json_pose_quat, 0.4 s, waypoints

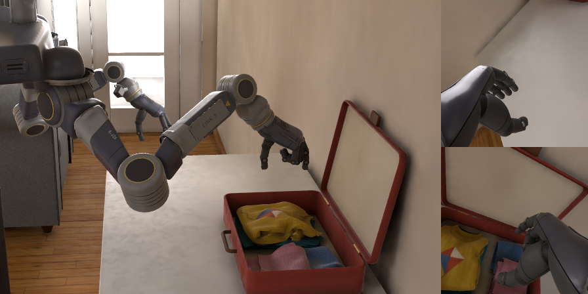R 554 -367 252, 11 19 -98, 91 -41 2, 54, tips 15 0 124, 15 94 125, 6 44 75, -10 40 66, -22 39 60. L 427 264 123, 0 0 -100, -92 40 0, 50, tips 14 -15 124, 21 -79 125, 4 -80 125, -13 -79 121, -28 -82 109. Base. Camera -180 -1695 858, 37 86 -35, 92 -39 2
{"right": {"position": [0.554, -0.367, 0.252], "rotation": [0.050, -0.835, -0.540, -0.097], "gripper": 0.054, "thumb": [0.015, 0.000, 0.124], "index": [0.015, 0.094, 0.125], "middle": [0.006, 0.044, 0.075], "ring": [-0.010, 0.040, 0.066], "little": [-0.022, 0.039, 0.060]}, "left": {"position": [0.427, 0.264, 0.123], "rotation": [0.000, 0.546, -0.838, 0.000], "gripper": 0.050, "thumb": [0.014, -0.015, 0.124], "index": [0.021, -0.079, 0.125], "middle": [0.004, -0.080, 0.125], "ring": [-0.013, -0.079, 0.121], "little": [-0.028, -0.082, 0.109]}, "base": [0.000, 0.000, 0.000]}

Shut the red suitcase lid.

{"right": {"position": [0.588, -0.362, 0.301], "rotation": [0.058, -0.905, -0.357, -0.225], "gripper": 0.053, "thumb": [0.015, 0.001, 0.124], "index": [0.015, 0.092, 0.125]}, "left": {"thumb": [0.015, -0.015, 0.124], "index": [0.021, -0.080, 0.125], "ring": [-0.013, -0.080, 0.121], "little": [-0.028, -0.081, 0.109]}}
